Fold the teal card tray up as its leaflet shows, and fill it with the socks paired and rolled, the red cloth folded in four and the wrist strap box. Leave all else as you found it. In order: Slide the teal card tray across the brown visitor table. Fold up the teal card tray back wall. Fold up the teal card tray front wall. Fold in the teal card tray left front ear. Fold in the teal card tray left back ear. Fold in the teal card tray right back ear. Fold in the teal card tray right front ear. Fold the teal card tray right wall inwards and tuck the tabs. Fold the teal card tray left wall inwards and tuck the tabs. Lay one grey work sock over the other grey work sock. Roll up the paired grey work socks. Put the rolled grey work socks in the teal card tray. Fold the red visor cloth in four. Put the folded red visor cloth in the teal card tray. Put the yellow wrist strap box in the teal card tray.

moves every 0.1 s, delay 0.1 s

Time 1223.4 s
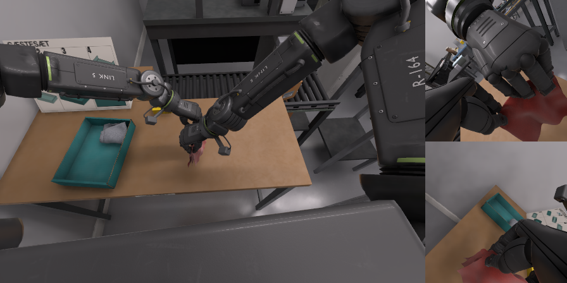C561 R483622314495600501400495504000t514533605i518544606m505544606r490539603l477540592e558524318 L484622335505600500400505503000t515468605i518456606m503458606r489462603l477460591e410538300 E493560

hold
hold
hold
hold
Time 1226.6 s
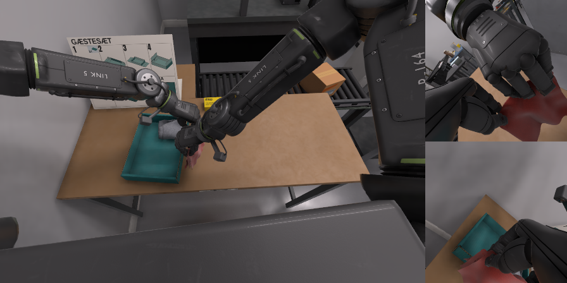C561 R482619311495600501400495508000t514533605i518544606m505544606r490539603l477540592e557522318 L483619331505600500400505508000t515468605i518456606m503458606r489462603l477460591e409536298 E493560

hold
hold
hold
hold
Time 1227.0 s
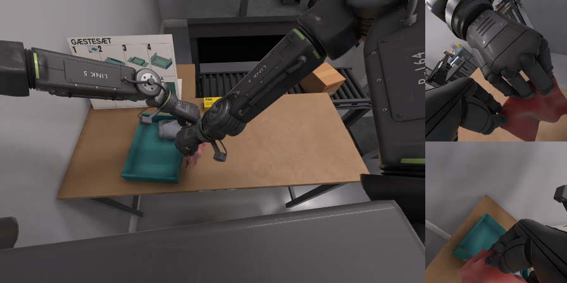C561 R481619311495600501400495508000t514533605i518544606m505544606r490539603l477540592e557522318 L483619331505600500400505508000t515468605i518456606m503458606r489462603l477460591e409536298 E493560

hold
hold
hold
hold
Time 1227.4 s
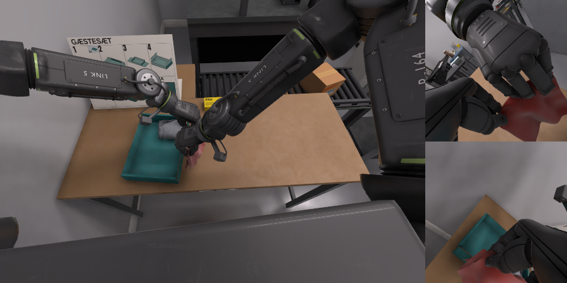C561 R482619311495600501400495508000t514533605i518544606m505544606r490539603l477540592e557522318 L483619331505600500400505508000t515468605i518456606m503458606r489462603l477460591e409536298 E493560

hold
hold
hold
hold
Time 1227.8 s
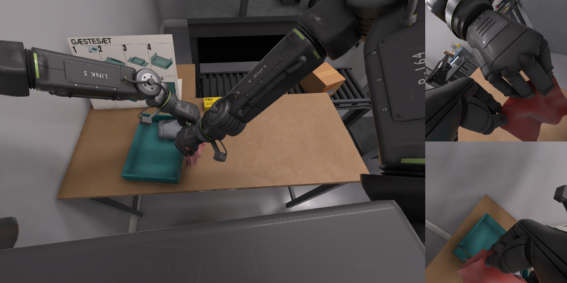C561 R482619311495600501400495508000t514533605i518544606m505544606r490539603l477540592e557522318 L483619331505600500400505508000t515468605i518456606m503458606r489462603l477460591e409536298 E493560

hold
hold
hold
R496499499 L497499499
R491499499 L492499499
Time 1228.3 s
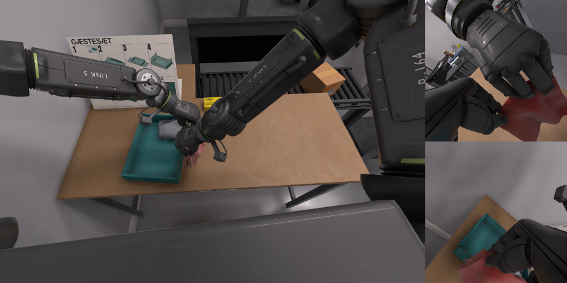C561 R481619311495600501400495508000t514533605i518544606m505544606r490539603l477540592e557522318 L483619331505600500400505508000t515468605i518456606m503458606r489462603l477460591e409536298 E493560

R483500499 L483499499
R475500499500500499500 L475500499500500501500
R468500500 L468500500
R463500501500500498500 L464501501500500502500
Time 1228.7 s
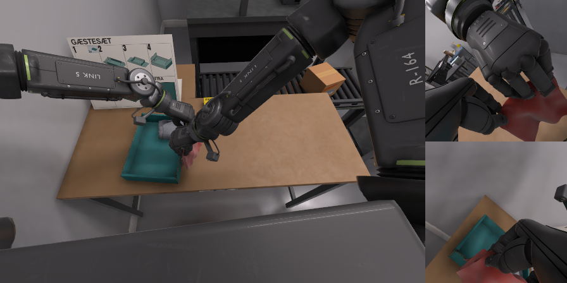C561 R477619311495600501400495508000t514533605i518544606m505544606r490539603l477540592e552522318 L479619331505600500400505508000t515468605i518456606m503458606r489462603l477460591e406536297 E493560

R463501501 L463502502
R465503501 L466503502500501502500
R471505501500501499500 L471505501500501502500
R476506501 L477506501500500502500
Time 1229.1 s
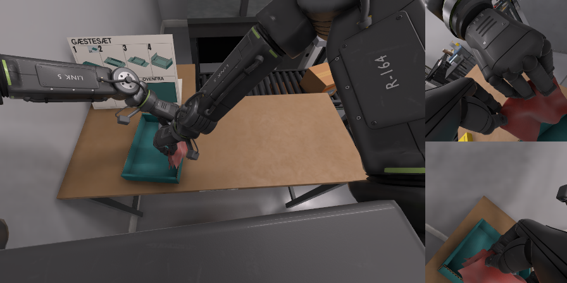C561 R467620311497600500400497508000t514533605i518544606m505544606r490539603l477540592e541521317 L468620332504600500400504508000t515468605i518456606m503458606r489462603l477460591e400537292 E493560

R483506501 L484506501
R489506500 L489506500
R495504500501500500500
R498502499 L498502499
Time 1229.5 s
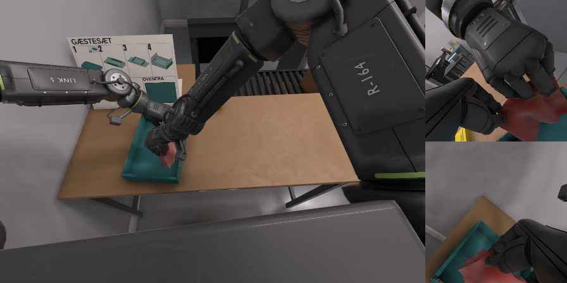C561 R460622312498600500400498508000t514533605i518544606m505544606r490539603l477540592e533522316 L462622333502600500400502508000t515468605i518456606m503458606r489462603l477460591e398538290 E493560

hold
R501500499500500500500
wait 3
R501499499
L502499499
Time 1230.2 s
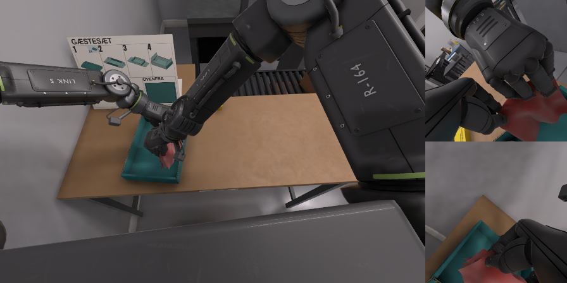C561 R460623312498600500400498508000t514533605i518544606m505544606r490539603l477540592e532523316 L461622333502600500400502508000t515468605i518456606m503458606r489462603l477460591e397538290 E493560

R502499499 L503499500
hold
R502499499
hold
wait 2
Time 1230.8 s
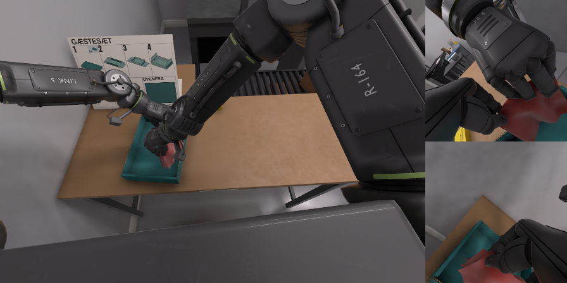C561 R460622312498600500400498508000t514533605i518544606m505544606r490539603l477540592e532523316 L462622333502600500400502508000t515468605i518456606m503458606r489462603l477460591e397538290 E493560

R500504498 L500504499
R499510499e500513504 L499510499501500501500
R499518499500500499500e501523507 L499518499
R499525499e500530508 L499525499
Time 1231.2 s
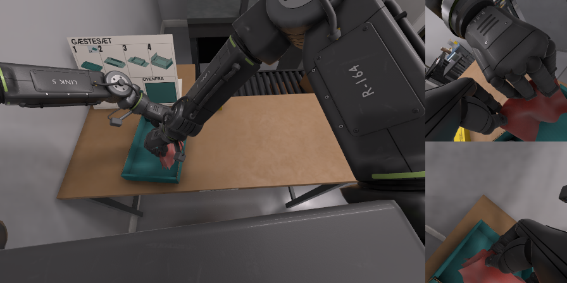C561 R459624312499600500400498508000t514533605i518544606m505544606r490539603l477540592e532524316 L461624333502600500400502508000t515468605i518456606m503458606r489462603l477460591e397539291 E493560

R500530499e503535509 L500530499500500501500
R500533499e502539508 L500533499
R500533499e503539507 L500533499
R499531499e502538505 L499530499
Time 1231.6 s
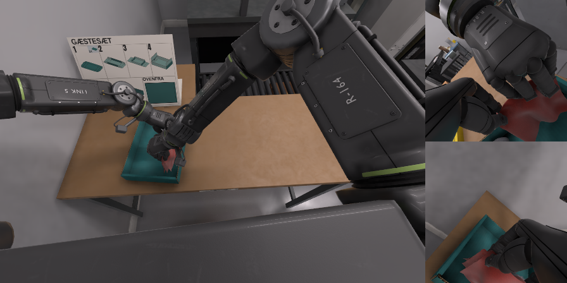C561 R459633312500600500400500508000t514533605i518544606m505544606r490539603l477540592e533533319 L461633333501600500400501508000t515468605i518456606m503458606r489462603l477460591e399544292 E493560

R496526499500500499500e498530502 L496525499501500501500
R493520499e494524500 L492520499
R488515500e491520499 L488515500
R485511500e489517497 L485511500
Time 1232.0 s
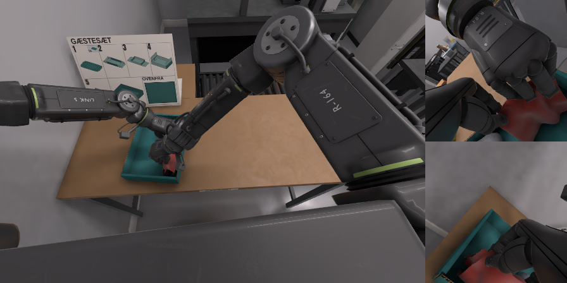C561 R457641312500600500400500508000t514533605i518544606m505544606r490539603l477540592e532543320 L459640333500600500400500508000t515468605i518456606m503458606r489462603l477460591e400550293 E493560

R482508500e488514496 L482508501
R481506500e485511495 L481507501
R480505500e485512495 L480506501
R480506501e484512494 L480507501
